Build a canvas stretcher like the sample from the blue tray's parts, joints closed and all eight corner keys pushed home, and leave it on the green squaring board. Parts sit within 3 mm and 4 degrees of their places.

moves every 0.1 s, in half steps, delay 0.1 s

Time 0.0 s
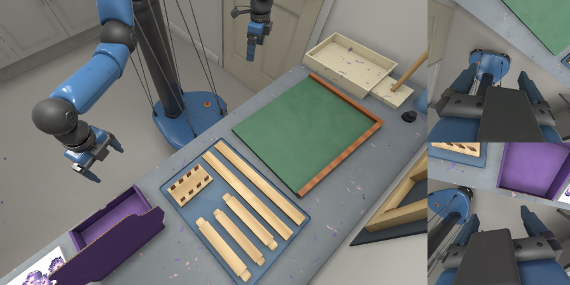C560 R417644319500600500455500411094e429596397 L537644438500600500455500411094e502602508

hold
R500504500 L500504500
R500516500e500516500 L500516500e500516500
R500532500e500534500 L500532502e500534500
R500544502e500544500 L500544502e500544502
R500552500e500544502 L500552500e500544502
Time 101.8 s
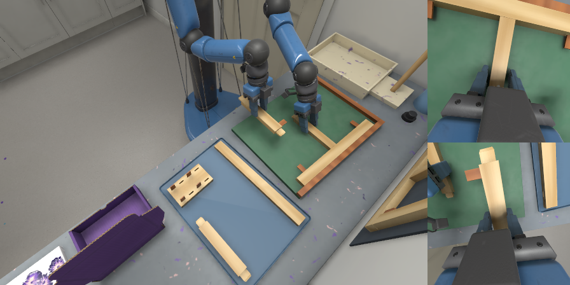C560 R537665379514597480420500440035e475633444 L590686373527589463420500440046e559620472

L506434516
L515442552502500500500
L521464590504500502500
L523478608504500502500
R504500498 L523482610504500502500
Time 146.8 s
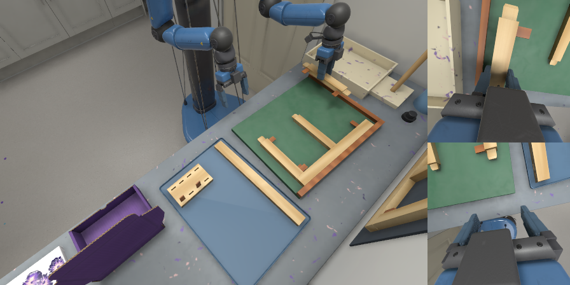C560 R517666396522593469420500440094e445633464 L611667422513597480420499440035e559632496

L537518416
L527512440498500498500
L514506470
hold
L500498502
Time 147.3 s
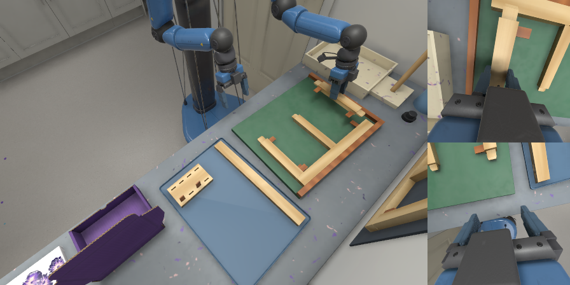C560 R517667396522593470420500440094e445633464 L619672402515597480420500440035e568625481

hold
hold
L510522508
L518544516502500500500
L520550516
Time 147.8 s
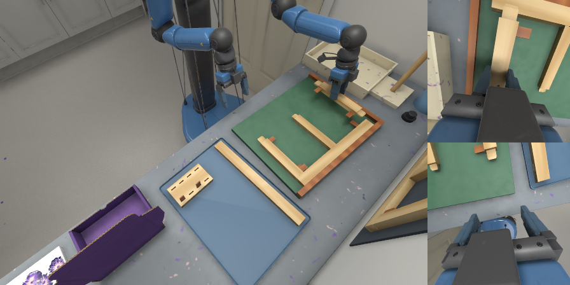C560 R517667396522593470420500440094e445633464 L620674403515597480420500440035e568625481

L518546512
L512536504
L506526498
L502512498
hold
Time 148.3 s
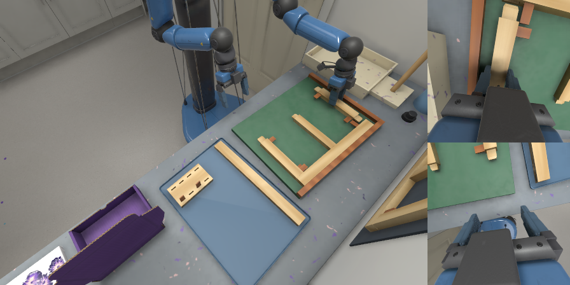C560 R517667396522593470420500440094e445633464 L624686405515597481420500440035e570625482

L498500500500498500500
hold
hold
hold
L502498496
L506498492502502500500
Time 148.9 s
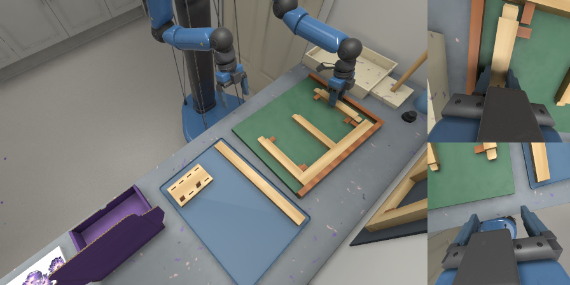C560 R517667396522593470420500440094e445633464 L624686405515597480421500439035e570624481

L508498490
L508500492
L508500492
L506500492
L506500492
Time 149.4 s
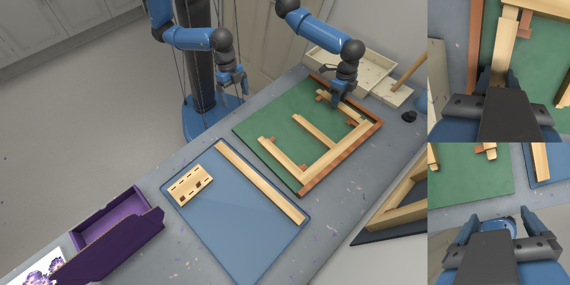C560 R517667396522593470420500440094e445633464 L626686402515597481420501440035e572623479

L506500492
L508500490
L508500490
L508500492
L506500492
